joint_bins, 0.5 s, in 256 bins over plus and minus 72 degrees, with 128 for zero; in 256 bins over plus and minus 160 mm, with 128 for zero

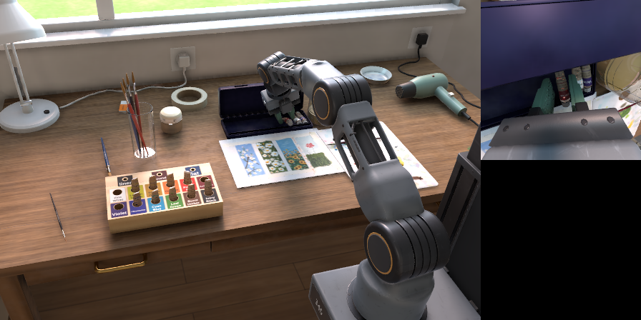R joints 85 55 56 -22 60 11, 54 -641 33, -30 -21 -93, -95 -2 31, 27. Torso joints 331. Base. Camera 525 496 794, -23 -76 -61, -96 27 3

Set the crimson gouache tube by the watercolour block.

135 128 127 156 125 111 74 128 128 128 128
